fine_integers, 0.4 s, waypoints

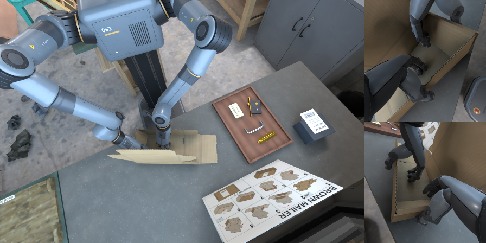R 481 -125 846, -9 10 -99, 81 59 -2, 61, tips 16 5 123, 27 82 124, 6 82 124, -16 86 121. L 462 3 832, -31 17 -94, -82 45 35, 62, tips 16 -9 123, 27 -88 123, 6 -87 124, -16 -82 121. Base. Camera 770 68 1690, -38 5 -92, 30 95 -7
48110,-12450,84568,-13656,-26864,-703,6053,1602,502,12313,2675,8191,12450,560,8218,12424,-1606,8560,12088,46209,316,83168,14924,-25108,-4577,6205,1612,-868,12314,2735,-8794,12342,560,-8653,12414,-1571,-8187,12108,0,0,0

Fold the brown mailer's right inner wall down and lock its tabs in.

48630,-12395,84197,-12990,-27988,-789,4078,1698,703,12302,2650,7424,12450,560,7512,12421,-1604,8638,12083,45623,585,81844,14705,-24932,-5176,4690,1720,-1397,12354,2719,-8695,12496,560,-8751,12409,-1615,-8163,12107,0,0,10
